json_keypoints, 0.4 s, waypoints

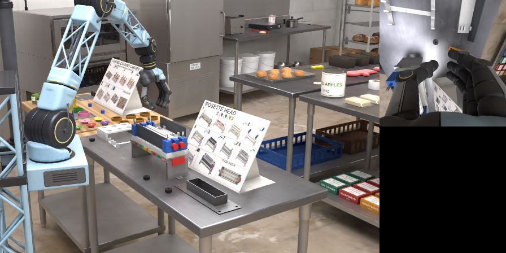R 562 513 215, 18 4 -98, 95 26 18, 20, tips 0 -23 176, 30 20 178, 0 20 178, -30 21 178. Base. Camera 20 -1886 841, 27 92 -29, 96 -28 0
{"arm": {"points": [541.0, 508.1, 332.7, 543.3, 507.7, 211.1, 580.9, 518.0, 218.2], "thumb": [0.0, -22.5, 175.8], "index": [30.3, 20.2, 178.1], "middle": [0.0, 20.4, 178.3], "ring": [-30.3, 20.7, 177.8]}, "base": [0.0, 0.0, 0.000]}

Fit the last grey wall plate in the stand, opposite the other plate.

{"arm": {"points": [601.5, 635.8, 277.9, 603.3, 635.9, 156.3, 641.0, 646.3, 163.3], "thumb": [0.0, -22.6, 175.7], "index": [30.3, 20.3, 178.0], "middle": [0.0, 20.4, 178.4], "ring": [-30.3, 20.0, 177.7]}, "base": [0.1, 0.0, 0.000]}
